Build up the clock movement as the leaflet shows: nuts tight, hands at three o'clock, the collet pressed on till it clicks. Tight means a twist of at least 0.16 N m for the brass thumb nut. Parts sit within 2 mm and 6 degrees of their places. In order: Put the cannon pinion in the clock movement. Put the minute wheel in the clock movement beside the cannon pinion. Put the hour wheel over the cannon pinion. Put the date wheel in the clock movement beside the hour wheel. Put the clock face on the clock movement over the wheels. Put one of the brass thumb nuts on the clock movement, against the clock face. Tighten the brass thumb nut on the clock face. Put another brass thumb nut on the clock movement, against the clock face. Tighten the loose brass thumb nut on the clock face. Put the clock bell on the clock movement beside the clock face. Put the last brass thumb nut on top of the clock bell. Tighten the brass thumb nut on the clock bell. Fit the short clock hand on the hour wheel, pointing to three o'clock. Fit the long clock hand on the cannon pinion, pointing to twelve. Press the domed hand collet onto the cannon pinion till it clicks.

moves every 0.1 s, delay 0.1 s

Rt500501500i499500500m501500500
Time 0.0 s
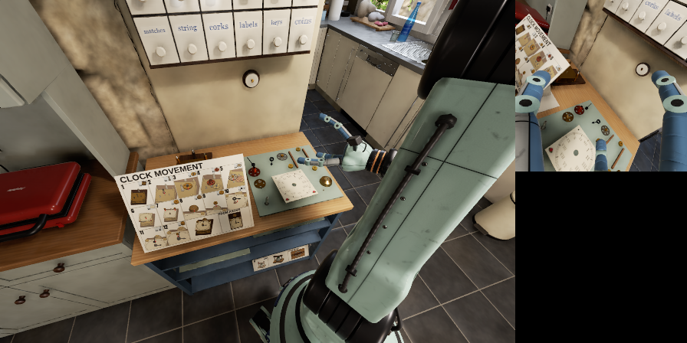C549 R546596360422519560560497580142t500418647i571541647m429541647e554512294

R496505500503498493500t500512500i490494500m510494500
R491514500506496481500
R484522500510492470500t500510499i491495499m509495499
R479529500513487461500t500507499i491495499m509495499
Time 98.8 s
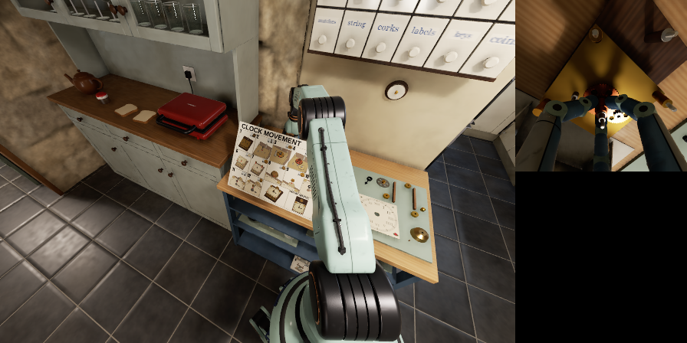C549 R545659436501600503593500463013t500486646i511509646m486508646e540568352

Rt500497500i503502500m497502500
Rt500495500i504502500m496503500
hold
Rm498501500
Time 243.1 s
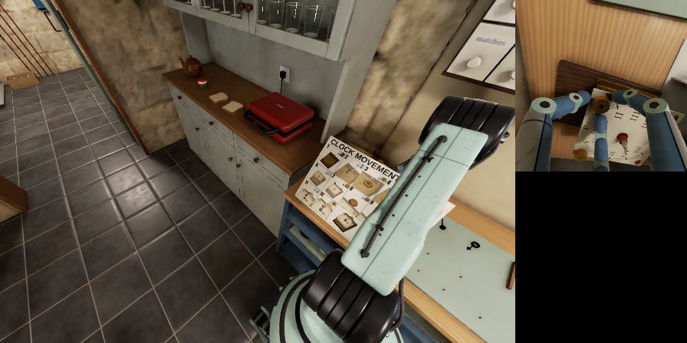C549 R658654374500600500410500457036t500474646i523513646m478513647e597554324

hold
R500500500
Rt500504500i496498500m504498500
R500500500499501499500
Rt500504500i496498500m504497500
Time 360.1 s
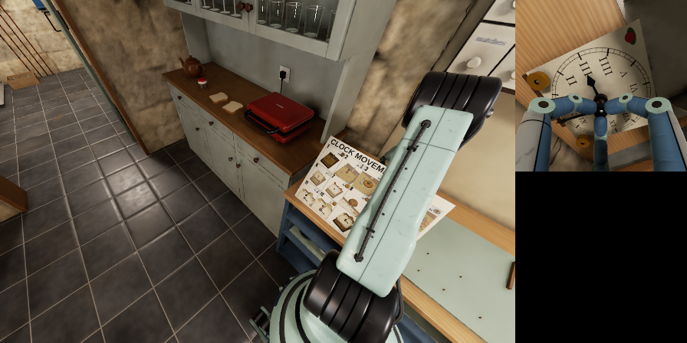C549 R636653379502600500406501535013t500485631i513507632m488506632e583544327

R500503499
R499503499
R500503500
R500503500
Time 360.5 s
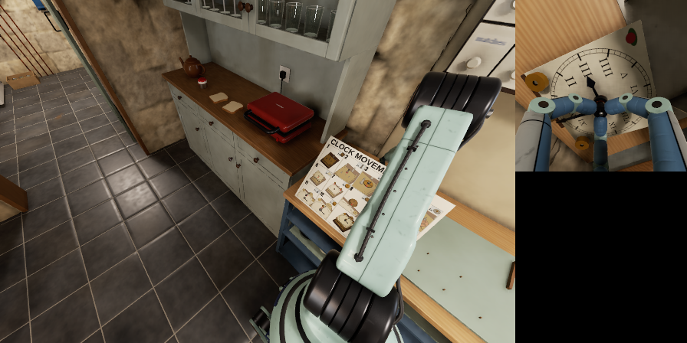C549 R636654379502600500406502535013t500485631i513506631m488506631e584545327

hold
hold
R499502500
hold
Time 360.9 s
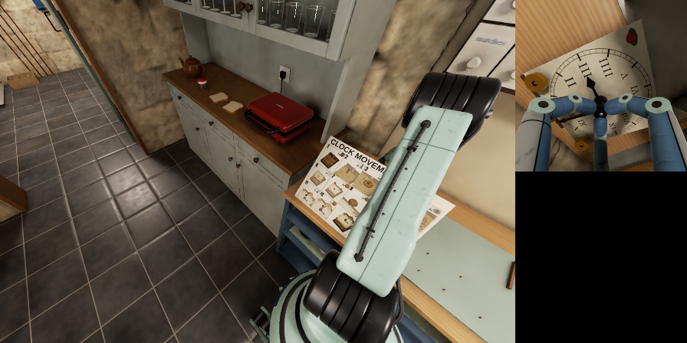C549 R636655379502600500406502535012t500485631i512506631m488506631e584545327

R499502500
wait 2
R499502500
R498502499
Rm506497497
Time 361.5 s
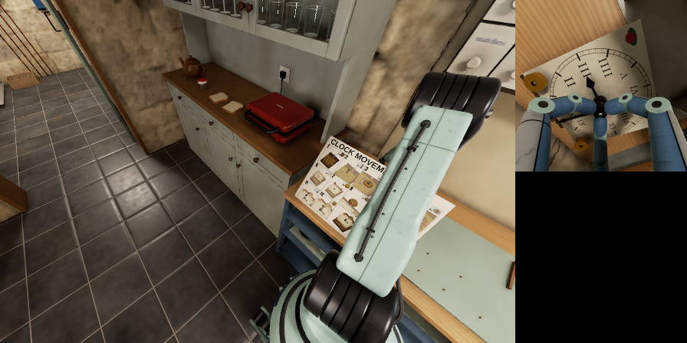C549 R636655379502600500406502535012t500484631i512506631m488506631e583544327

hold
R499502500
R499502501
hold
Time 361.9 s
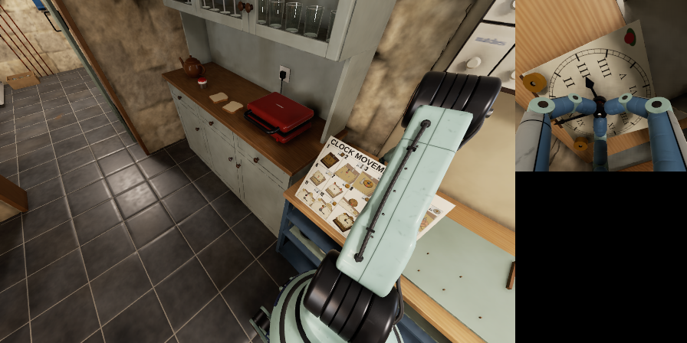C549 R636655379502600500406502535013t500484631i512506631m488506631e583544327

R500502500
hold
hold
hold
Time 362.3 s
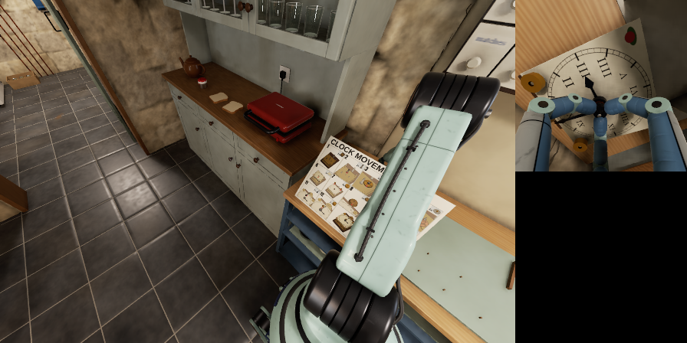C549 R636655379502600500406501535013t500484631i512506631m488506631e583545327

R500501500500499500500
R501502500
R501503500499499501500
R500502500499499501500
R500501500500499500500
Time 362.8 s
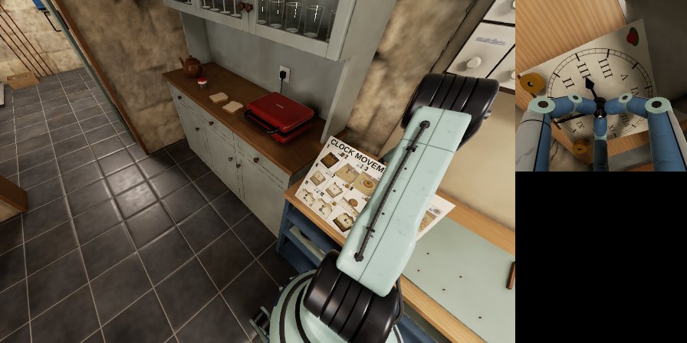C549 R636656379501600499406501533013t500484631i512506631m488506631e584546328

hold
hold
Rt500503498i497498498m504498498
Rt500499500i499500500m501500500
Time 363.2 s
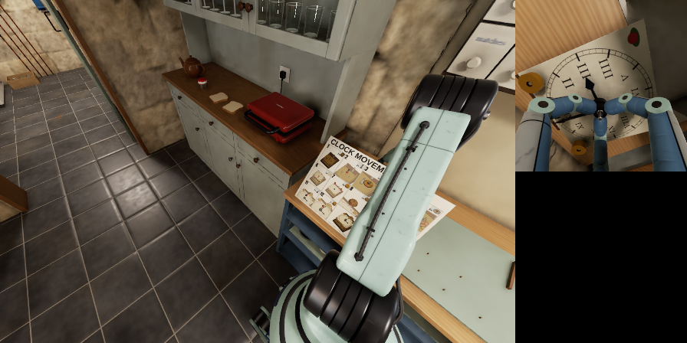C549 R636656379501600499405501532013t500484631i512506631m488506631e584546328

Rt500498500i502501500m498501500
Rt500496500i504502500m496502500
hold
hold
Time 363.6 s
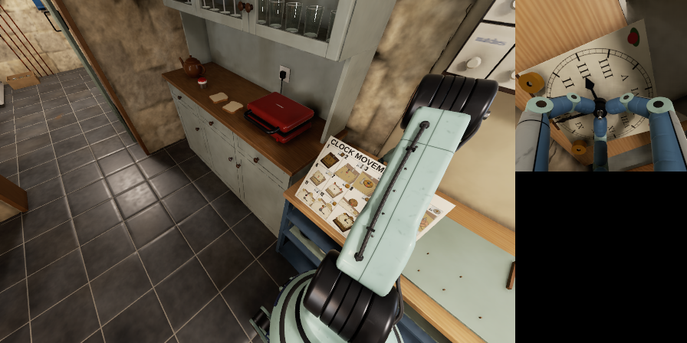C549 R636656379501600499405501532019t500481632i515508632m485507632e584546328

Ri502501500m498502500
Rt500499501i502501501
Ri501501501m498502501
Ri501501501
R500494500
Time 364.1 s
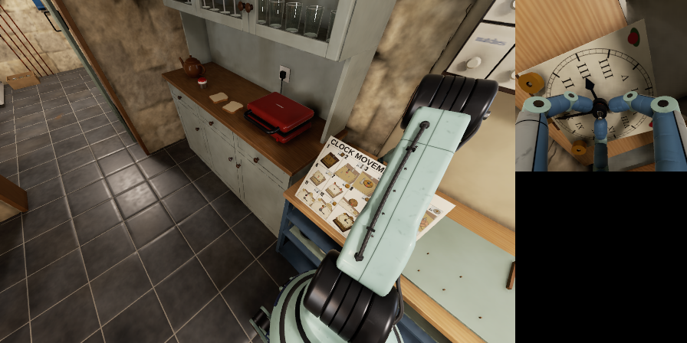C549 R636656379501600499405501532025t500479632i518510632m482510632e584546328

R501483500
R507478494502501498500
R517481483505503494500
R528486473508505490500
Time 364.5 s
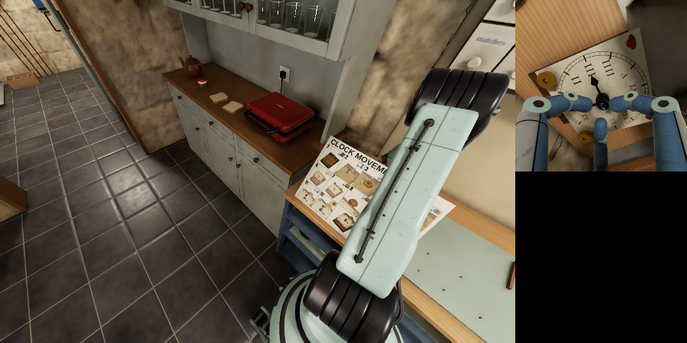C549 R640648376505600503406504535025t500479633i518510633m482510633e583540323

R534493467510506488500
R536498465510507488500
R538500464510507488500
R537501463508507489500
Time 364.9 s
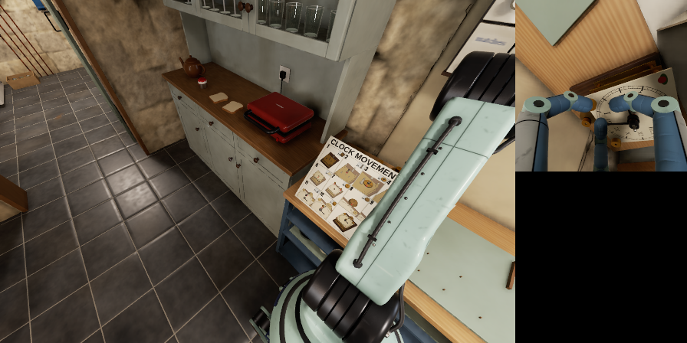C549 R656647361523596517412514545026t500479633i518510633m482510633e585532313

R536502461507507491500
R535503461505507494500
R534503460503507495500
R534504459502507496500
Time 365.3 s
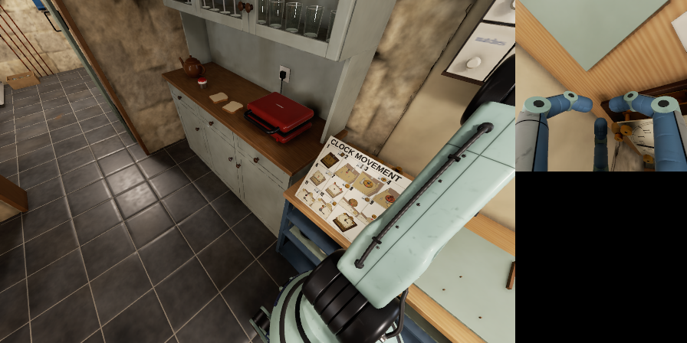C549 R672647344535591522419518555026t500479633i518510633m482510633e591531304

R533504459501508497500
R532505459499508498500
R531507458499507500500
R531508457499507502500
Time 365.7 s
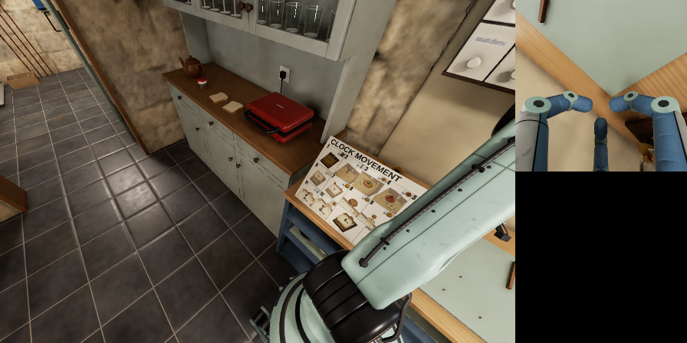C549 R687650325539590518426520564026t500479633i518510633m482510633e600534297

R530509457498507504500
R528511458497507506500
R528514457497507508500
R527516456497507510500
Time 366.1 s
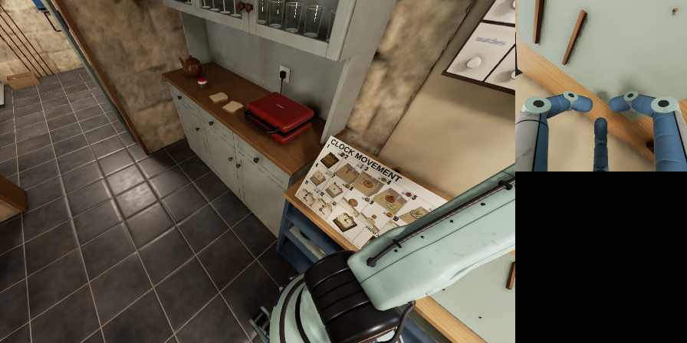C549 R699655306532594511431515571026t500479633i518510633m482510633e611542289

R525518457497507512500
R524519458497507514500
R524520458496506515500
R521519462496505514500
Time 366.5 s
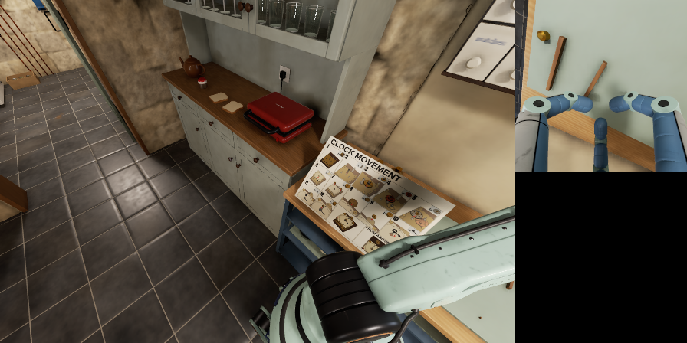C549 R710663286512599504437505577026t500479633i518510633m482510633e625560279

R517516469496505512500
R511509481497503507500
R504504492
hold
